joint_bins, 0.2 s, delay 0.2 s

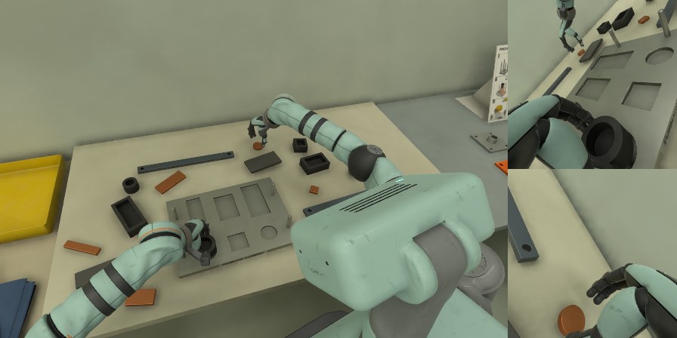R joints 92 35 -60 38 89 -66 30, 769 -193 898, -1 0 -100, 98 18 -1, 47, tips 13 9 105, 18 69 105, 4 70 105. L joints 64 70 -46 129 87 -73 62, 466 129 904, -6 -13 -99, -82 57 -3, 48, tips 13 -9 104, 17 -72 105, 4 -69 105. Torso joints 171. Base. Camera 76 205 1583, 60 -34 -72, -46 -89 3

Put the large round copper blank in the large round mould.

125 127 128 128 126 132 127 151 128 128 128 128 128 128 128 128 128 126 127 127 128 125 129 127 107 128 128 128 128 128 128 128 128 128 128 128 128 128
